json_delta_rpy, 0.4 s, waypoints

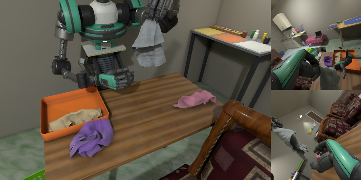R 523 -51 181, -8 99 13, 100 8 1, 34, tips 15 23 124, 21 71 126, 4 71 125, -12 72 122, -28 74 109. L 576 23 426, -10 -32 -94, -56 80 -21, 0, tips 15 -42 123, 21 -56 126, 4 -57 124, -13 -51 122, -28 -53 109. Base. Camera 1140 -333 541, -73 38 -56, 46 89 1

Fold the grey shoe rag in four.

{"right": {"position": {"x": -3.2, "y": 23.4, "z": -3.2}, "grip": 0.29, "thumb": {"thumb_x": 0.0, "thumb_y": 4.0, "thumb_z": -1.0}, "index": {"index_x": 0.0, "index_y": -3.0, "index_z": -1.0}, "middle": {"middle_x": 0.0, "middle_y": -1.2, "middle_z": -1.0}, "ring": {"ring_x": 0.0, "ring_y": -2.2, "ring_z": 0.0}, "little": {"little_x": 0.0, "little_y": -2.2, "little_z": 0.0}}, "left": {"position": {"x": -0.4, "y": 0.1, "z": -0.5}, "thumb": {"thumb_x": 1.1, "thumb_y": -7.1, "thumb_z": -2.4}, "index": {"index_x": -0.5, "index_y": 7.0, "index_z": -2.4}, "middle": {"middle_x": 0.1, "middle_y": 2.3, "middle_z": -0.9}, "ring": {"ring_x": 0.0, "ring_y": 0.1, "ring_z": 0.0}, "little": {"little_x": 0.1, "little_y": 0.0, "little_z": 0.0}}}
